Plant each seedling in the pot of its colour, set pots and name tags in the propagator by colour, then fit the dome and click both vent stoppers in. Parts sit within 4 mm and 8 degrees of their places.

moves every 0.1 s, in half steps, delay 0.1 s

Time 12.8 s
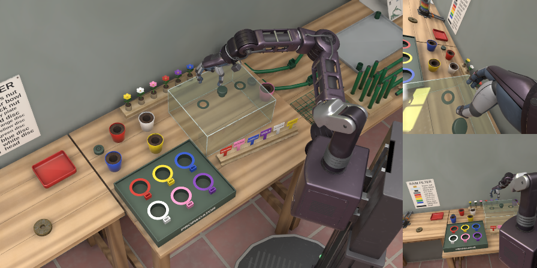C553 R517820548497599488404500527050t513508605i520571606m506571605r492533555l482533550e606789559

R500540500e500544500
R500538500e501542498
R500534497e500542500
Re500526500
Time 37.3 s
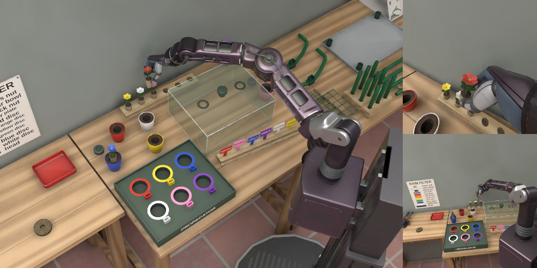C553 R460834559465588469434501575010t513523604i513554605m506537559r492535552l482533547e556794541

R409542379500508500500
R414540386500508500500
R429540405500508500500
R453540433
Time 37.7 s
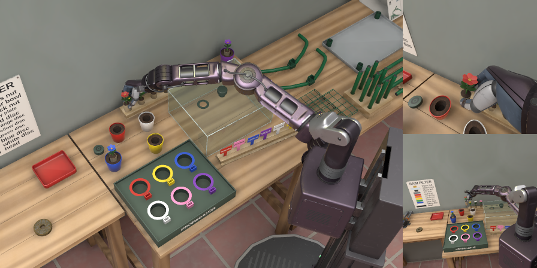C553 R443842536464588470438501579010t513523604i513554605m506537559r492535552l482533547e540800524

R477532464
R493516487
hold
hold
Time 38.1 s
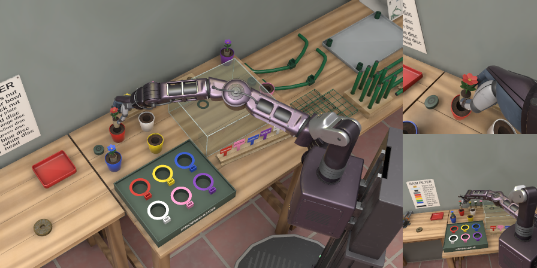C553 R438848530463588471440501580010t513523604i513554605m506537559r492535552l482533547e537803519

hold
R501514496500500503500
R501530496
R502542497
R501542498
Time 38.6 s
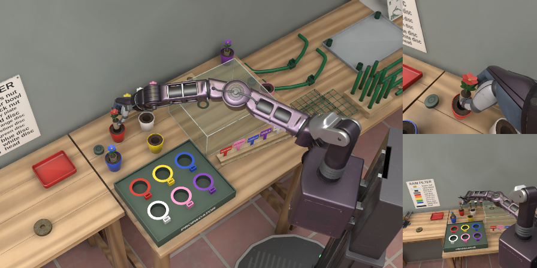C553 R438851530462588471440500580009t513523604i513554605m506537559r492535552l482533547e537805520

R501538498
R501528498
R502514497
hold
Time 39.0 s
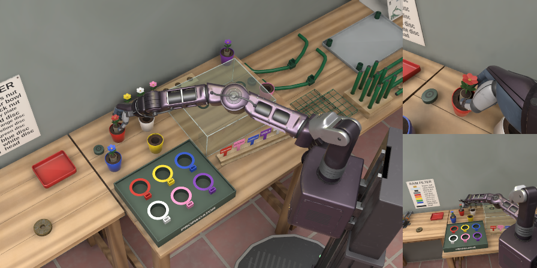C553 R438858530462588471440500580009t513523604i513554605m506537559r492535552l482533547e536808520

hold
hold
Rt500502500i500498500
Rt499500500i500500501
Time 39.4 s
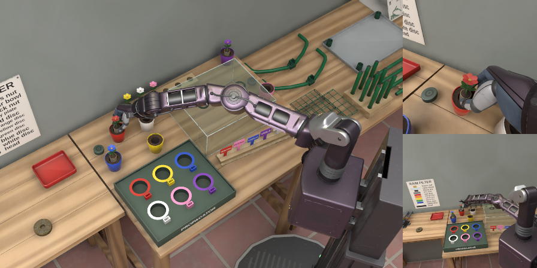C553 R438858530462588471440500580009t513523604i513554605m506537559r492535552l482533547e536808520

Rt500498500i500502500
Rt500496500i500504500
Rt500495500i500505499
Rt500497500i500505500
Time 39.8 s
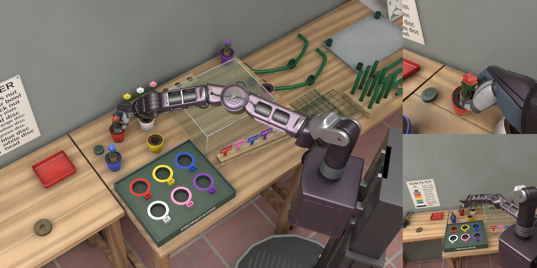C553 R438858530462588471440500580013t513520604i513556605m506537558r492535552l482533547e536808520

Ri500505500
Ri500504500
R504490501
R512472507i499503500
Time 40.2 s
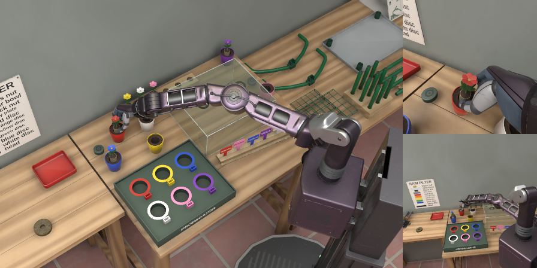C553 R438858530462588471439500580017t513519604i513560605m506537558r492535552l482533547e536808520

R524454521m500500501r500500501l500500501
R539446538i500499500m500500502r500500502
R551450562500496500500m500500503
R564460587500492500500t500499500r500500502l500500501
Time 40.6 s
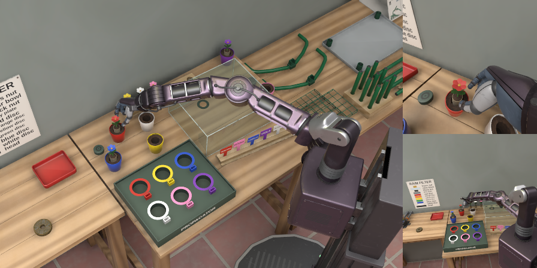C553 R443850535462588471440500580018t513518604i512562605m506537560r492534553l482533548e543800529

R572468606500490500500l500500501
R578472616500490500500m499500501l500500501
R578474618501490498500r500500501l500500501
R578482618501490498500
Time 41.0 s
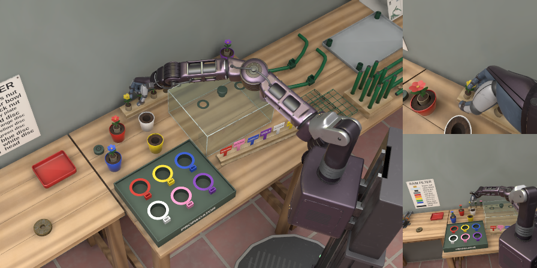C553 R457844556464588469435500576019t513518604i513561605m505537562r492534554l482533549e556800542

R571494608501490498500r500499501
R560510589500492500500
R539524558l501499501
R519536527
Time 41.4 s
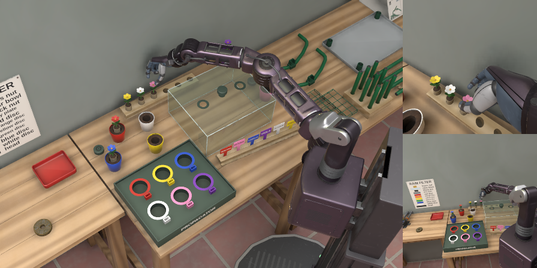C553 R469844576466588467431500572019t513518604i513561605m505537562r492534555l482533549e563805548

R507532508503498500500
hold
hold
hold
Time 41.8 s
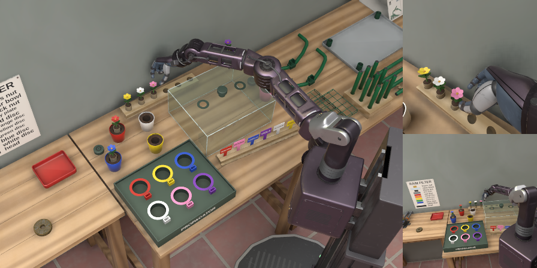C553 R471849578467588467430500571019t513518604i513561605m505537562r492533556l482532550e564808549

R499516494t500497500i500503500e497500498
R497534490e494508498
R494552485
R489558481499500502500
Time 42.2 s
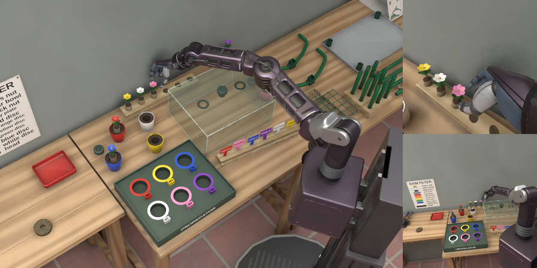C553 R470855577467588467430500571022t513515604i513564605m505537562r492533556l482532550e563809548

R486552482
R487540485
R493520489
hold
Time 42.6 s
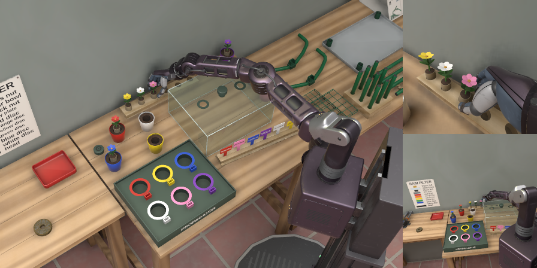C553 R467864574466588467430500571023t513515604i513564605m505537562r492533556l482532550e560814547

R502498497
hold
hold
Rt500505500i500496500
hold
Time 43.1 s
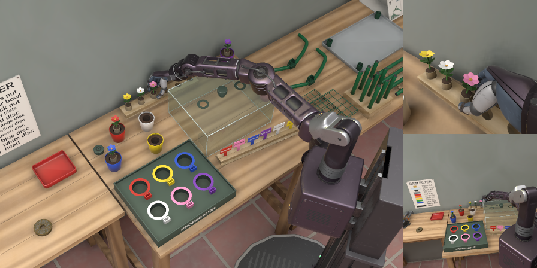C553 R467864574466588467430500571023t513515604i513564605m505537562r492533556l482532550e560814547

Ri500496500
Rt500504500i500496500
Ri500496500
Rt500503500i500496500
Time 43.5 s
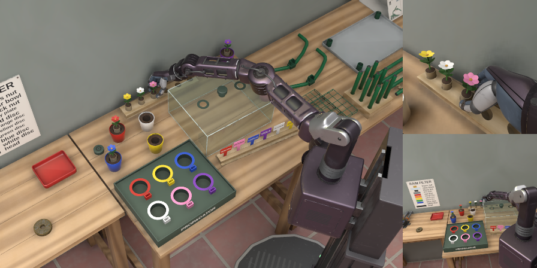C553 R467864574466588467430500571015t513520604i513559605m505537562r492533556l482532550e560814547

Rt500503500i500496500
Rt500503500i500496500
Rt500504500i500495500
Rt500502499i500497499
Rt500502499i500497499m500500498r500501498l500501499
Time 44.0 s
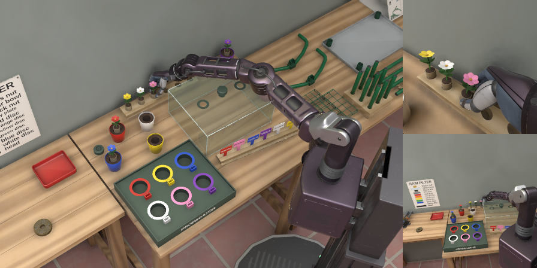C553 R467864574466588467430500571010t513523605i513555606m505537562r492533556l482532550e560814547

Rt500505499i500495499r500500498l500500498
R500488497m501500497r500500498
R501472498i500496499r500500498l500500498
R501450498
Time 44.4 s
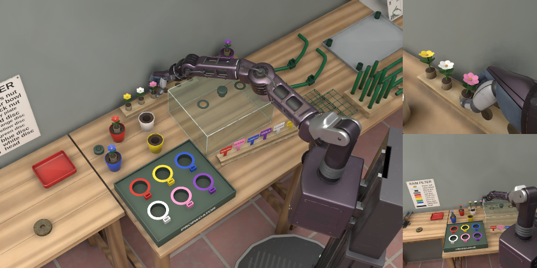C553 R467863574466588467430500571010t513523604i513555606m505537559r492534554l482533548e560813547

R502434497
R504412495
R504388495
R507370491
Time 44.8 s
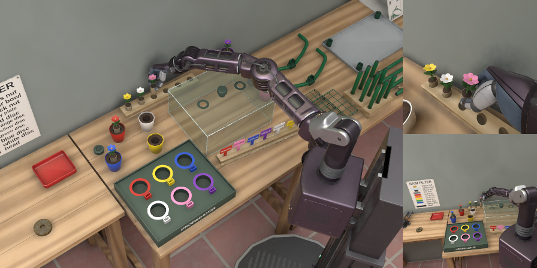C553 R468849574466588467430500571009t513524604i513554605m506537559r492534552l482533547e562805547

R513368483
R519384479
R519414482
R513448487
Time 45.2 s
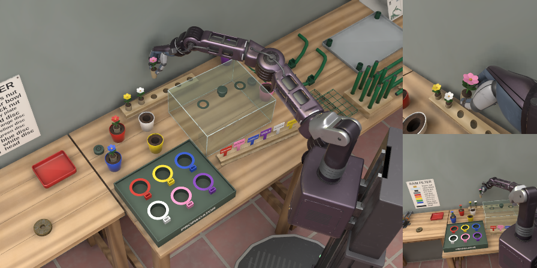C553 R470826572466588467430500571009t513524604i513554605m506537559r492534552l482533547e565794547

R506476492
hold
hold
hold
